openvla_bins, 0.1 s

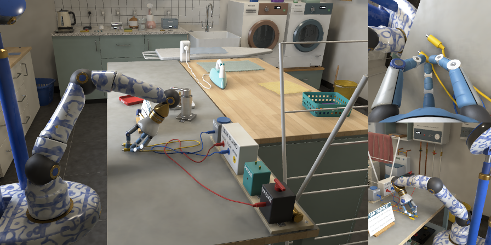R -206 100 1294, -61 76 22, 77 51 39, 8, tips 0 -18 147, 9 1 146, -9 2 146. Base. Camera 634, 2 -91 -41

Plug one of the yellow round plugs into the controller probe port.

131 123 124 128 124 125 1 128 128 128 128 128 128 128 128 128 128 128 128
